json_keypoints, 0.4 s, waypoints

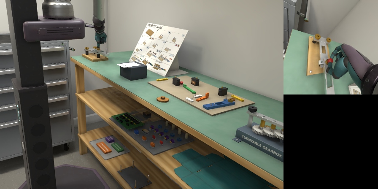R 467 487 937, 4 5 -100, 49 87 6, 5, tips 17 32 106, 19 60 108, 7 45 63, -10 43 56, -22 42 51. Base. Camera -307 -1202 1301, 53 77 -36, 83 -55 4
{"arm": {"points": [462.5, 481.3, 1057.2, 461.2, 476.2, 936.6, 473.4, 498.0, 938.2], "thumb": [17.5, 32.4, 106.2], "index": [18.6, 59.9, 108.1], "middle": [6.6, 45.1, 63.0], "ring": [-9.9, 42.7, 55.9], "little": [-21.8, 41.6, 50.7]}, "base": [0.0, 0.0, 0.000]}

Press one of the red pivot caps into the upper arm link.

{"arm": {"points": [461.5, 482.9, 1051.9, 462.1, 479.2, 931.6, 472.0, 496.5, 932.7], "thumb": [17.1, 38.8, 103.8], "index": [20.2, 50.3, 102.9], "middle": [6.7, 44.3, 63.6], "ring": [-10.0, 42.9, 55.8], "little": [-21.4, 41.6, 50.6]}, "base": [-0.1, 0.0, 0.000]}
